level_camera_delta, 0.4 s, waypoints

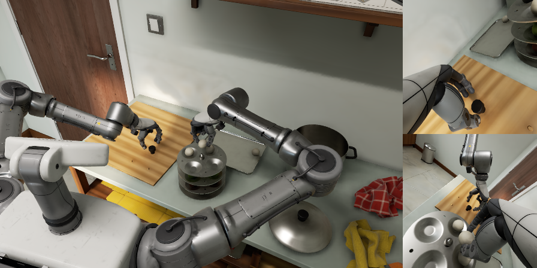R -1 754 857, 1 100 1, -88 0 48, 15, tips 15 28 134, 17 70 135, 7 47 74, -11 45 66. L -222 881 993, 0 100 0, -72 0 -69, 46, tips 13 -20 134, 26 -81 136, 7 -82 135, -11 -43 72. Base. Camera 1768, 0 64 77, 100 1 0

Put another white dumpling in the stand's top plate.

R466532432499488501485t500504500i500497500m500500500r500500500 L500500500500500500500t500499500i500501500m500500500r500500500 B500500500
